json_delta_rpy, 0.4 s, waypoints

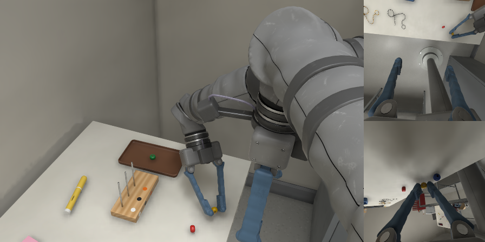R 464 -160 26, -28 65 -71, -91 -41 -1, 16. L 414 38 305, 0 0 -100, -37 -93 0, 124. Camera 520 381 724, 4 -79 -62, -100 -5 0

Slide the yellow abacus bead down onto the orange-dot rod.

{"right": {"position": {"x": 14.4, "y": -6.0, "z": 35.4}, "rotation": {"roll": 1.3, "pitch": -10.9, "yaw": 5.9}, "grip": 0.08}, "left": {"position": {"x": -0.1, "y": 0.1, "z": 0.0}}}
